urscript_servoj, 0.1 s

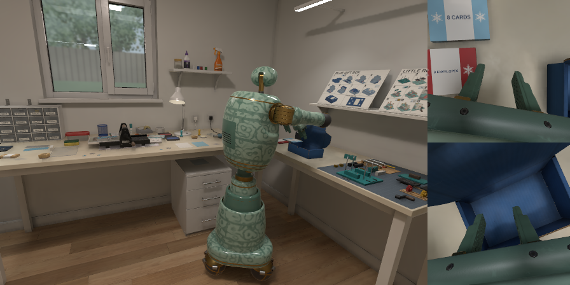R joints 91 5 -87 94 98 -122 141, 516 22 127, 45 -12 -89, -24 -97 1, 43. L joints 87 55 -81 108 89 -83 66, 567 246 124, 45 -11 -88, -23 -97 0, 44. Torso joints 302. Base. Camera -795 -1231 501, 40 88 -26, 91 -40 4
servoj([1.5888, 0.0879, -1.5174, 1.6350, 1.7056, -2.1333, 2.4651]) # right
rq_move(155) # right
servoj([1.5102, 0.9548, -1.4061, 1.8844, 1.5533, -1.4555, 1.1514]) # left
rq_move(154) # left
set_torso([0.302])
set_base([0.000, 0.000, 0.0000])

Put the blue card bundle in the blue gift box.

servoj([1.5881, 0.0851, -1.5178, 1.6314, 1.7046, -2.1330, 2.4638]) # right
servoj([1.5101, 0.9550, -1.4052, 1.8806, 1.5551, -1.4541, 1.1470]) # left
set_base([0.001, 0.001, 0.0037])
